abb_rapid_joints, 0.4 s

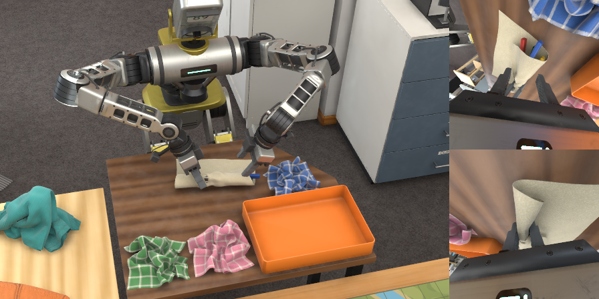R joints 121 39 -122 117 -81 45 -17, 434 -77 823, 25 36 -90, -97 6 -25, 21. L joints 114 24 -112 79 -40 79 -46, 456 46 886, -26 -36 -90, 97 -6 -25, 53. Torso joints 234. Base. Camera 1727 -407 2164, -71 22 -67, 28 96 2
T_ROB_R: MoveAbsJ [121.1,39.3,-121.8,117.1,-81.2,45.4,-16.7], vmax, fine, tool0;
T_ROB_R: g_MoveTo 20.7;
T_ROB_L: MoveAbsJ [114.4,24.1,-111.8,78.9,-40.1,78.5,-45.7], vmax, fine, tool0;
T_ROB_L: g_MoveTo 52.5;
Set_torso [233.7];
Set_base [0.0,0.0,0.0];

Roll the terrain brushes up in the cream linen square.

T_ROB_R: MoveAbsJ [124.5,40.1,-125.6,127.4,-109.1,42.3,4.4], vmax, fine, tool0;
T_ROB_R: g_MoveTo 15.3;
T_ROB_L: MoveAbsJ [108.2,15.6,-112.5,59.7,-31.7,93.7,-49.0], vmax, fine, tool0;
Set_base [-0.1,0.0,0.0];
